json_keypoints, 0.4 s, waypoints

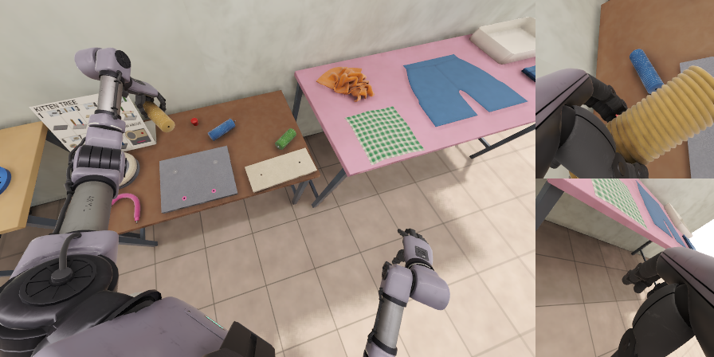R 469 -390 860, 16 -19 -97, 99 4 15, 96, tips 15 -12 123, 26 105 124, 5 106 125, -16 106 122, -40 102 103. L 470 699 1005, -27 13 -95, -93 23 30, 50, tips 15 -15 124, 23 -80 125, 5 -80 125, -12 -43 56, -28 -40 51. Base. Head 28 67. Camera 212 28 1571, 35 19 -92, 47 -88 0
{"right": {"points": [450.3, -367.2, 975.8, 411.8, -392.6, 850.8, 526.3, -388.1, 868.3], "thumb": [15.0, -12.1, 123.0], "index": [25.9, 105.5, 124.4], "middle": [5.0, 106.4, 125.3], "ring": [-16.1, 106.2, 121.7], "little": [-39.7, 102.1, 103.2]}, "left": {"points": [503.3, 683.8, 1119.8, 438.3, 707.0, 1015.7, 502.6, 690.9, 995.0], "thumb": [15.2, -15.4, 124.2], "index": [23.5, -79.9, 125.4], "middle": [5.0, -79.9, 125.1], "ring": [-11.8, -42.7, 55.6], "little": [-27.8, -40.3, 50.7]}, "base": [0.0, 0.0, 0.000], "head": [0.490, 1.163]}

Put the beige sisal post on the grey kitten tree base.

{"right": {"points": [450.4, -367.1, 975.9, 411.9, -392.4, 850.8, 526.5, -388.0, 868.4], "thumb": [15.0, -12.0, 123.1], "index": [25.9, 105.4, 124.4], "middle": [5.0, 106.3, 125.3], "ring": [-16.1, 106.2, 121.8], "little": [-39.7, 102.0, 103.2]}, "left": {"points": [481.6, 702.5, 1035.1, 394.5, 732.7, 953.5, 440.8, 743.1, 926.3], "thumb": [18.7, -54.9, 112.3], "index": [21.5, -58.1, 121.2], "middle": [5.0, -58.3, 118.8], "ring": [-11.6, -42.3, 55.9], "little": [-27.4, -39.6, 51.2]}, "base": [0.1, -0.2, 0.000]}
